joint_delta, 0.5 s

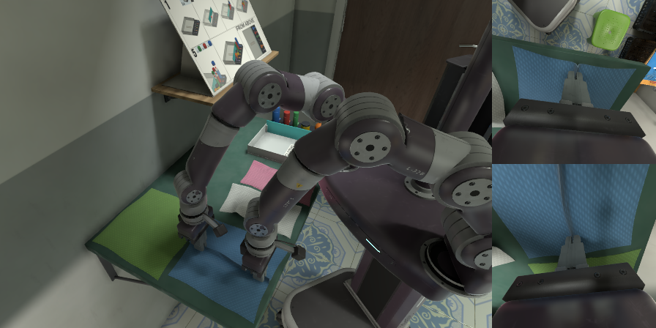R joints -2 45 13 90 0 33 53, 504 -176 18, 1 0 -100, 77 64 0, 2. L joints -34 34 23 96 0 27 -17, 389 -29 18, 0 0 -100, 78 63 0, 2. Torso joints 658. Base. Camera 565 320 704, -29 -71 -64, -92 39 -1

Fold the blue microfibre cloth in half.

R496454480509506562498498 L501449475515500561499498 B500500500
